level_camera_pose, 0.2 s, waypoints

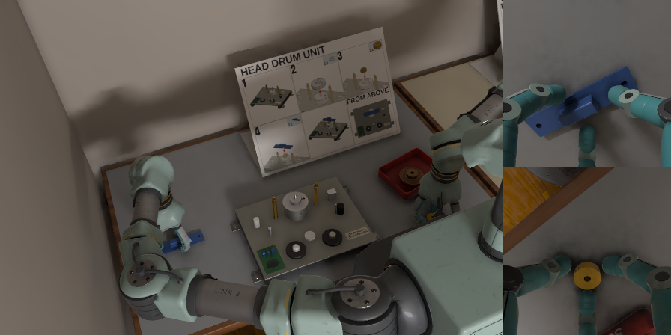R 349 1050 810, 0 100 0, -69 0 72, 36, tips 0 -26 146, 22 13 147, -22 13 147. L -285 1043 774, 0 100 0, -94 0 -35, 47, tips 0 32 146, 27 -16 147, -28 -16 147. Base. Camera 1066, -6 72 69, 100 9 0
R587762452500600500431500572036t500500500i500500500m500500500 L429761444500600500406500465047t500500500i500500500m500500500 B500500500

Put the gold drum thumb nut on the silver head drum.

R587762452500600500432500573020t500508500i493496500m508495500 L429761444500600500406500465016t500483501i485508500m515509500
